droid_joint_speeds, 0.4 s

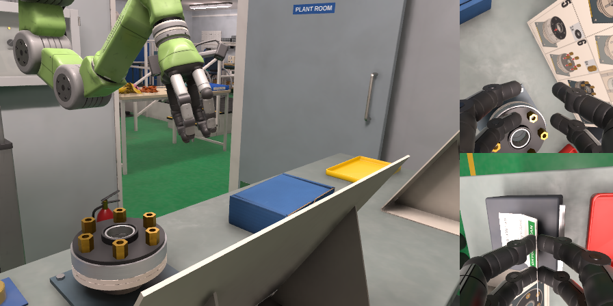R joints -3 33 22 52 142 112 -33, 699 -167 1012, 26 0 -97, -97 1 -26, 0, tips 19 -5 146, 18 6 146, -18 6 145, -18 -5 146. L joints 6 -10 65 79 127 142 -90, 560 238 1141, 42 0 -91, 79 -50 37, 30, tips 18 23 146, 18 -23 147, -18 -23 147, -18 23 147. Torso joints 824. Base. Camera 997 -163 1269, -65 71 -27, 73 68 5

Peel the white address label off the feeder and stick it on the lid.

[0.00, 0.27, -0.05, -0.20, -0.02, 0.04, -0.02, 1.00, 0.000, 0.000, 0.000, 0.000, 0.000, 0.000, 0.000, 0.000, 0.000, 0.000, 0.000, 0.000, 0.00, 0.00, 0.00, 0.00, 0.00, 0.00, 0.00, 0.76, 0.000, 0.000, 0.000, 0.000, 0.000, 0.000, 0.000, 0.000, 0.000, 0.000, 0.000, 0.000, 0.000, 0.000, 0.000, 0.000]
